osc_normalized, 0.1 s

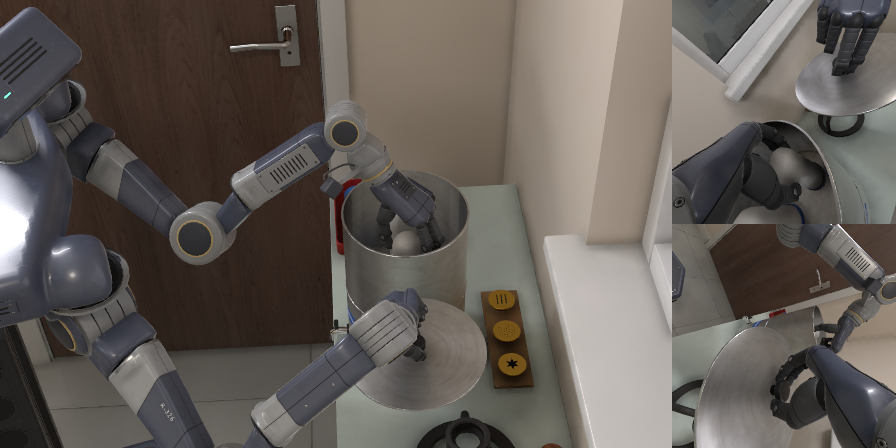R 527 -304 302, 50 2 -87, -4 100 0, 24, tips 15 27 124, 24 64 125, 6 66 124, -10 43 56, -22 41 51. L 590 -101 293, 0 1 -100, -69 73 1, 47, tips 16 -15 125, 24 -78 125, 6 -78 126, -10 -43 56, -22 -42 51. Base. Camera 161 -1295 1569, 18 70 -69, 95 -30 -5

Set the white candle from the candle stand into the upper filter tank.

[0.000, 0.000, 0.000, 0.000, 0.000, 0.000, 0.81, 0.000, 0.000, 0.000, 0.000, 0.000, 0.000, 0.000, 0.000, 0.000, 0.000, 0.000, 0.000, 0.000, 0.000, 0.000, 0.002, 0.003, 0.004, 0.002, 0.002, 0.291, -0.23, 0.000, 0.000, 0.000, 0.000, -0.009, 0.000, 0.000, 0.011, 0.000, 0.000, 0.006, 0.000, 0.000, 0.000, -0.006, 0.000, 0.000, 0.000]
